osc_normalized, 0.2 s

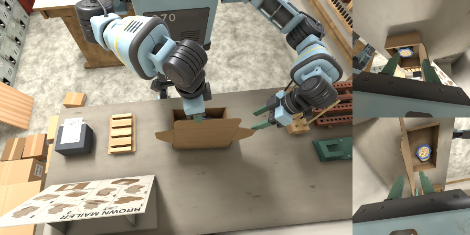R 554 25 325, 0 18 -98, -100 0 0, 40. L 532 247 189, -7 -53 -85, 91 -38 16, 58. Base. Camera 838 -39 840, -47 0 -89, 8 100 -4

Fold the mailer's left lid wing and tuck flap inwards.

[0.000, 0.000, 0.000, 0.000, 0.000, 0.000, 0.27, 0.121, 0.054, 0.079, -0.174, 0.182, 0.311, -0.06, 0.000, 0.000, 0.000]
